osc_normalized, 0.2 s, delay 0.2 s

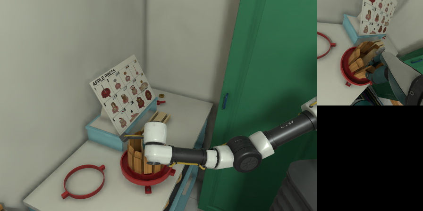R 597 -315 1037, -1 0 -100, 1 -100 0, 6, tips 15 37 124, 24 58 125, 7 59 125, -10 40 62, -20 36 57. Base. Camera 648 382 1727, -10 -83 -55, -99 10 3

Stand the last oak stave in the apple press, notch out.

[0.001, -0.004, -0.004, -0.006, 0.000, -0.001, 1.00, 0.000, 0.000, 0.000, 0.000, 0.000, 0.000, 0.000, 0.000, 0.000, 0.000, 0.000, 0.000, 0.000, 0.000, 0.000, 0.000, 0.000, 0.000]
